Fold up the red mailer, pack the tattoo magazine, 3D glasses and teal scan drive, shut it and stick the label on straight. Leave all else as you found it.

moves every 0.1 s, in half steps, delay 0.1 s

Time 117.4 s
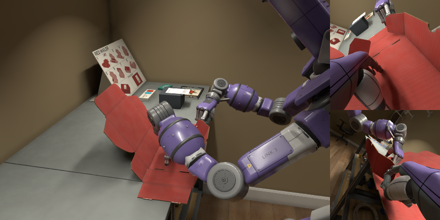C523 R538651551478591464452458423000t532578595i529609621m505541564r490537559e621635564 L505650497499600501489501401070t515511622i515397625m506456575r490459566e543628420

R455488450500478500500
R466490441500474500500
R478498437500470500500i500502500
R490506439500468500500
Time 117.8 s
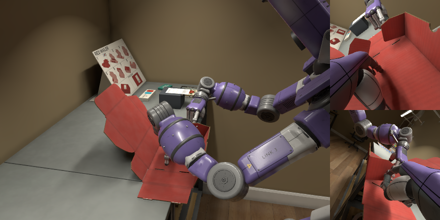C523 R530648540484591461466458416000t532578595i528609622m505541564r490537559e609632560 L505650497499600501489501401070t515511622i515397625m506456575r490459566e543628420

R501512445500466500500i500502500
R507516457500470500500i500502499
R498508492500496500500
R490496527500520500500i501501499
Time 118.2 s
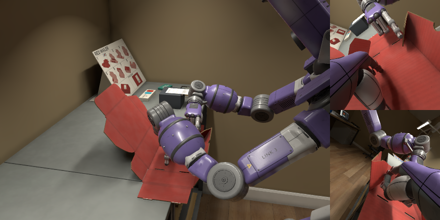C523 R531650530493590458485457411000t532578595i528611622m505541564r490537559e603631557 L505650497499600501489501401070t515511622i515397625m506456575r490459566e543628420

R493492552500534500500
R501494561500536500500
R514490569500536500500i500499500
R526486572500534500500
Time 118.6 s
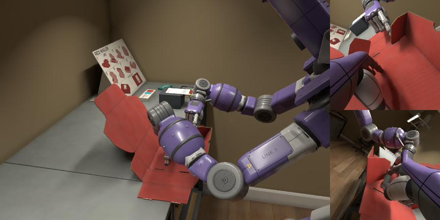C523 R530648540483590461464457417000t532578595i529611621m505541564r490537559e613633562 L505650497499600501489501401070t515511622i515397625m506456575r490459566e543628420

R540480568496534502500i500499501
R552474560495532502500
R559472552494532505500
R563478546492532506500i500499500
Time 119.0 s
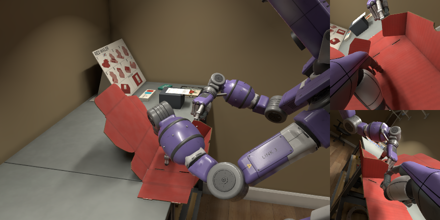C523 R540643555472589464446455429000t532578595i529611622m505541564r490537559e630636567 L505650497499600501489501401070t515511622i515397625m506456575r490459566e543628420

R566490538489530509500
R565502532486528513500
R567510527485526516500
R561512523487524515500
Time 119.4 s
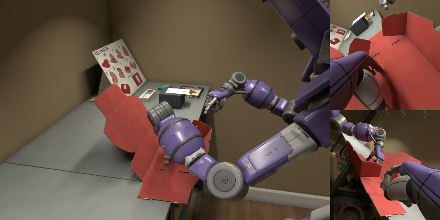C523 R552641562459584465436446445000t532578595i529610621m505541564r490537559e646640565 L505650497499600501489501401070t515511622i515397625m506456575r490459566e543628420

R537508514493516508500
hold
hold
hold
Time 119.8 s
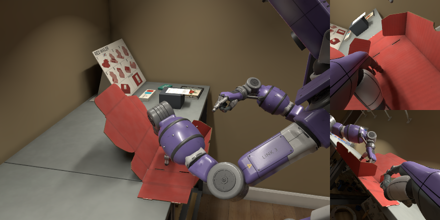C523 R561642565448579466434438457000t532578595i529610621m505541564r490537559e657644558 L505650497499600501489501401070t515511622i515397625m506456575r490459566e543628420

hold
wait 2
R495502498
hold
hold
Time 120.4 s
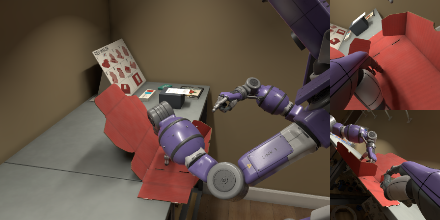C523 R560642565449579466434439456000t532578595i529610621m505541564r490537559e657644559 L505650497499600501489501401070t515511622i515397625m506456575r490459566e543628420

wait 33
Rt500492509i498500500m500500501
Rt497469526i493499502m501500504r500501502
Rt490441530i491497502m501502507r500501504
Rt487429519i492495502m501501507r500502506
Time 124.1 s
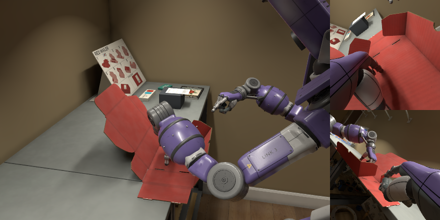C523 R560642565449579466434439456002t531559614i524610622m506541566r490538560e657644558 L505650497499600501489501401070t515511622i515397625m506456575r490459566e543628420

Rt486443504i493496501m500502505r500502505
Rt491466496m500502504
hold
Rr500500501
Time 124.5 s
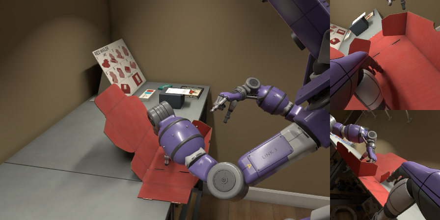C523 R560642565449579466434438456068t516491624i516605624m506543573r490540565e657644558 L505650497499600501489501401070t515511622i515397625m506456575r490459566e543628420

hold
hold
R494516487494506496500t500501500i500499500
R493532475487510491500t500506502i500494502m500500499r500500499
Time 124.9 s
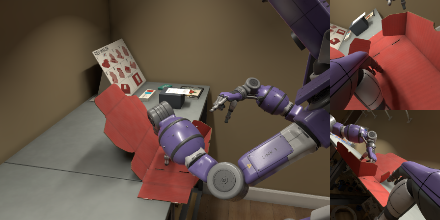C523 R560643564449579465433438458071t515488623i515604624m506544574r490540566e657645557 L505650497499600501489501401070t515511622i515397625m506456575r490459566e543628420

R491538471483512488500t500504501i500498500m500500501r501500500
R491538471483514488500t500506501i500499500m500499500
R490542469484514490500t500508502i500496501m500500498r500500499
R490544469486512489500t500504500i500499499m500500499r499500500
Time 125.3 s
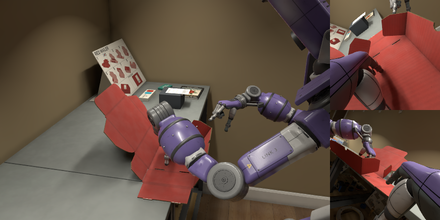C523 R559650558452579461425440471060t515495625i515597626m506543574r491540566e659647553 L505650497499600501489501401070t515511622i515397625m506456575r490459566e543628420

R487554471486512489500m500500501
R483566473486512489500t500499499r500500501
R475574483490508493500i500504498
R464574492
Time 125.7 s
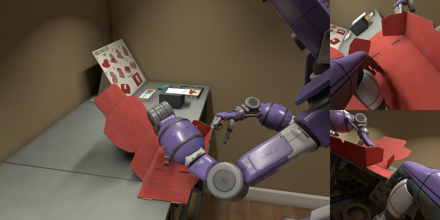C523 R556662552455578457419444484055t515498625i515593627m506543574r490540566e660651546 L505650497499600501489501401070t515511622i515397625m506456575r490459566e543628420

R455544503
R456506509t500503501m500500499r500500499
R471476509t499500500i500507498m500501500r500501500
R490456507501502497500i500504498r500501500e492494512
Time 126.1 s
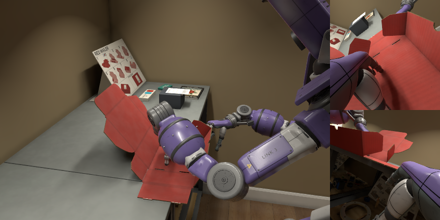C523 R548668553455578456419444484055t515499625i515594627m506543574r490540566e652652545 L505650497499600501489501401070t515511622i515397625m506456575r490459566e543628420

R497438499499504494500t500498499i500504498r500500501
R496428491497508493500
R492424477495512489500
R488426464492516488500i499505498m500499500
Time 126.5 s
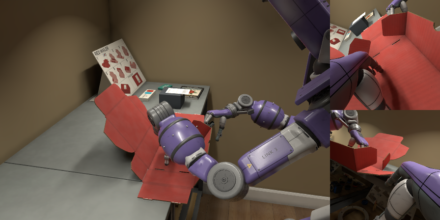C523 R547653551457579457415448490056t515497624i516592628m506544574r490540567e652650549 L505650497499600501489501401070t515511622i515397625m506456575r490459566e543628420

R483432448490518487500t500502501i499509498r500500499e484504494
R481440438490520487500t500507501i500504499m500500499r500500498e474512481
R480454432491526491500t500511501i500498500m500500497r500500497e470520463
R481468434494530492500t500511501i500493502m500500497r500500497e471524447
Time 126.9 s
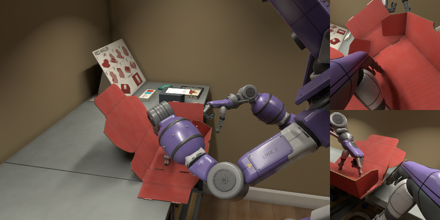C523 R545641541457580458411455504053t515501625i515595627m506544574r490540565e649651547 L504650497499600501489501401070t515511622i515397625m506456575r490459566e543627420

R482480442497534493500i500494501m500500497r500500497
R480488456498536492500t500490499i501505498m500500502r500500502
R481494467498536492500i501510497m500500502e469514452
R479496474498536492500i501513496m500500502r500500503e470504478
